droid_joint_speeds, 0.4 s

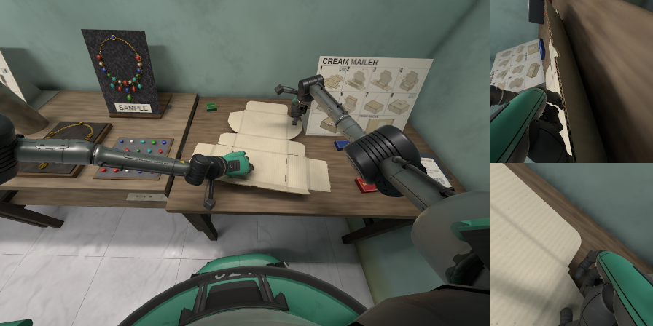R joints 63 19 -35 38 27 -64 22, 684 -303 26, -18 0 -98, 95 -25 -17, 29, tips 16 16 107, 16 78 107, 6 44 74, -10 40 66, -21 39 60. L joints 90 30 -124 107 2 -26 36, 465 -31 15, 63 -3 -78, 4 100 -1, 49, tips 14 -3 124, 16 -91 125, 6 -44 74, -10 -40 66, -21 -39 60. Torso joints 262. Base. Head -7 49. Camera 118 -9 525, 57 -8 -81, -12 -99 1

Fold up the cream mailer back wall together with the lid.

[-0.12, 0.11, -0.04, 0.42, 0.00, -0.42, -0.05, 0.69, 0.000, 0.000, 0.000, 0.000, 0.000, 0.000, 0.000, 0.000, 0.000, 0.000, 0.000, 0.000, 0.000, 0.000, 0.000, 0.01, 0.00, 0.00, 0.01, 0.01, -0.01, 0.00, 0.64, 0.000, 0.000, 0.000, 0.000, 0.000, 0.000, 0.000, 0.000, 0.000, 0.000, 0.000, 0.000, 0.000, 0.000, 0.000, 0.000, 0.000, 0.000, 0.000, 0.00, 0.00]
